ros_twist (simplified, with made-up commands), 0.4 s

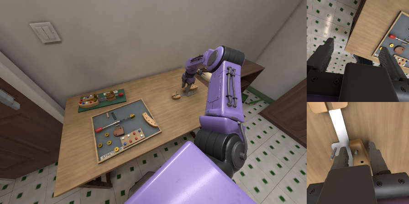R 443 -658 39, 1 0 -100, 97 -24 1, 44. L 601 240 316, 0 0 -100, 0 -100 0, 94. Base. Head -39 49. Camera 111 -50 598, 51 -41 -75, -63 -78 0

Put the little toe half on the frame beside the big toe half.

right_twist: {linear: {x: 0.002, y: 0.215, z: 0.091}, angular: {x: 0.01, y: 0.01, z: -0.72}}
right_gripper: {position: 0.044}
left_twist: {linear: {x: 0.000, y: 0.000, z: 0.000}, angular: {x: 0.00, y: 0.00, z: 0.00}}
left_gripper: {position: 0.094}
cmd_vel: {linear: {x: 0.000, y: 0.000}, angular: {z: 0.000}}
head: {pan: 0.00, tilt: 0.00}
